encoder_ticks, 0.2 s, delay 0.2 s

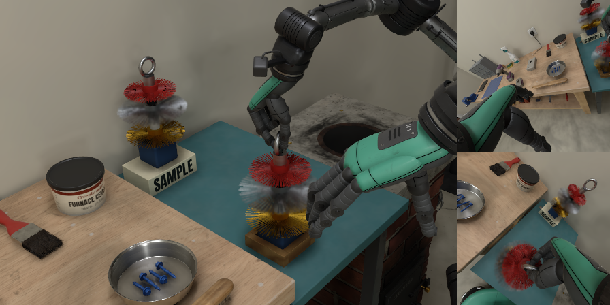R joints 147 13 -106 78 113 -92 84, 528 14 239, -33 15 -93, 85 -38 -36, 0, tips 16 39 123, 17 56 125, 7 45 63, -10 42 56, -22 42 51. L joints 166 83 -86 104 100 -116 23, 361 404 385, 0 0 -100, -100 0 0, 96, tips 15 12 123, 21 -106 124, 4 -106 125, -13 -107 122, -28 -104 102. Torso joints 133. Base. Camera 380 930 793, 22 -82 -52, -97 -23 -5
3717,2201,840,2937,3339,1003,3000,0,16,39,123,17,56,125,7,45,63,-10,42,56,-22,42,51,3939,2990,1073,3226,3186,733,2312,96,15,12,123,21,-106,124,4,-106,125,-13,-107,122,-28,-104,102,133,0,0,2048

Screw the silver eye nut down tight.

3738,2161,798,2903,3395,943,3277,0,17,51,118,19,42,119,7,45,62,-10,44,55,-22,42,51,3937,2991,1071,3228,3185,735,2313,96,15,12,123,21,-106,124,4,-106,125,-13,-107,122,-28,-104,102,134,0,0,2048
